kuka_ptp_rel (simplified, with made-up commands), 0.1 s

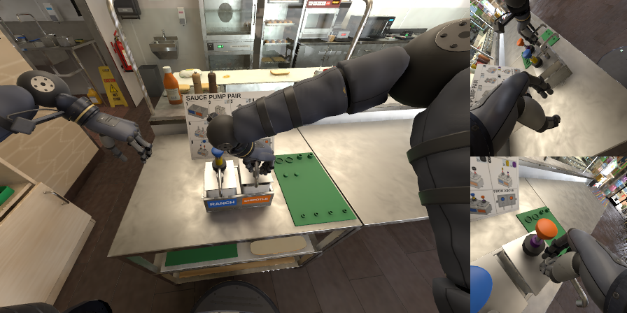R joints 119 5 -116 105 92 -95 148, 472 -41 177, 3 -2 -100, 56 -83 4, 12, tips 16 33 124, 21 57 126, 3 64 127, -12 53 121, -28 54 109. L joints 98 76 -85 102 126 -82 -57, 441 322 232, -1 0 -100, -10 100 0, 44, tips 15 -17 124, 23 -76 126, 6 -77 125, -10 -40 66, -21 -39 59. Torso joints 647. Base. Camera 132 5 561, 71 4 -71, 6 -100 0

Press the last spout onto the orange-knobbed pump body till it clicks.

R: PTP_REL {A1 0.02, A2 0.27, A3 0.07, A4 0.38, A5 -0.28, A6 0.28, A7 -0.21}
R: GRIP(0.1)
L: GRIP(44.1)
